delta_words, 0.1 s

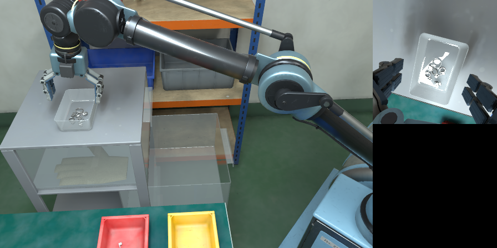R -326 562 724, -14 99 4, 99 14 6, 120. Camera 1513, 0 68 73, 100 1 0

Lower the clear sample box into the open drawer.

R left 3 down 21 tipnear 1 cw 1 tipright 1
